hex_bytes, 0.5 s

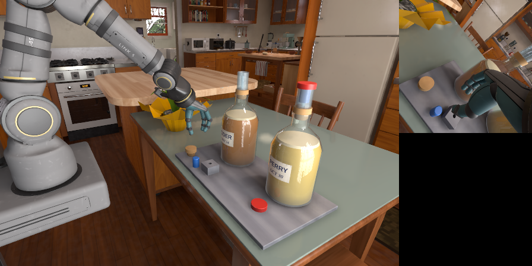R -10 278 687, 0 100 1, 79 0 61, 36, tips 13 15 105, 18 64 106, 3 64 105. Base. Camera 423, 0 39 92, 100 1 0

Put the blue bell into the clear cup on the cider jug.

8047E8A427FC7F17DC8E4800800800800800800800800800800800800
